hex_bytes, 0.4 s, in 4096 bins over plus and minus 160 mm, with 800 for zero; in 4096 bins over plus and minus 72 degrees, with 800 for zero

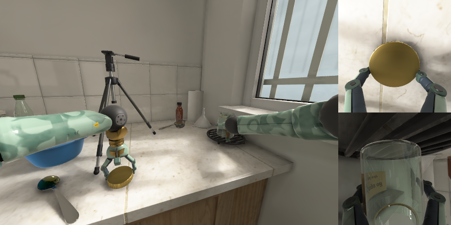R 285 196 540, 28 34 90, -96 0 29, 72, tips 0 -44 96, 0 38 97. L -144 252 283, 0 100 0, -94 0 -34, 58, tips 0 34 96, 0 -35 97. Camera 1162, 0 23 97, 100 0 0

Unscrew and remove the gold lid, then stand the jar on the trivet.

8007FF8008008008000008006907C1800A6583C7FE7FF8038008008001C0800998828800614852
